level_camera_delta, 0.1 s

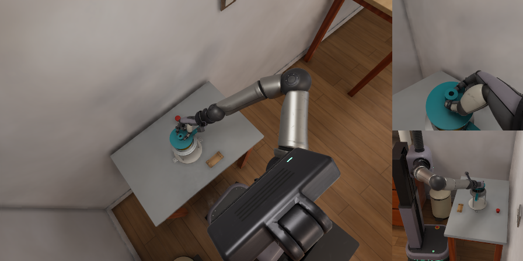R -169 896 310, -42 71 -56, -80 -1 60, 14, tips 13 19 105, 13 55 105, 5 38 55, -9 35 49. Base. Camera 1113, -11 93 34, 99 11 0

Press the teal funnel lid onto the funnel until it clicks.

R500512500500500500486t501507499i501494499m500500500r500500500 B500500500
